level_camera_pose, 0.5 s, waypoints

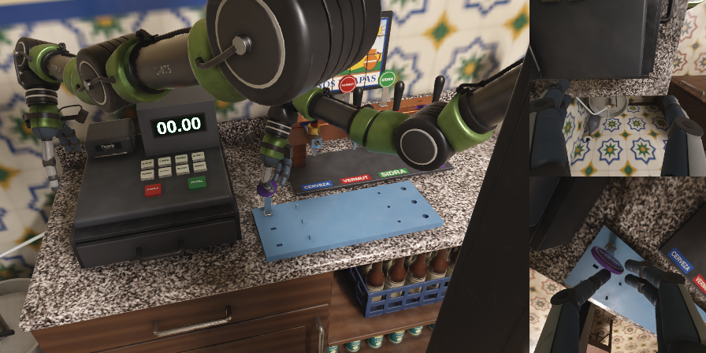R 0 662 848, -1 100 7, 53 -5 85, 19, tips 0 -18 145, 12 18 146, -12 17 146. L -479 538 785, 0 100 0, 9 0 -100, 126, tips 0 75 145, 12 -74 147, -12 -74 147. Base. Camera 1687, -2 60 80, 100 4 0
R500666462499600507553495585019t500500500i500500500m500500500 L380634446500600500509500400126t500500500i500500500m500500500 B500500500

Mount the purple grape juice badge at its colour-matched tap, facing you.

R500668462499600507552495585004t500508500i500493500m500493500
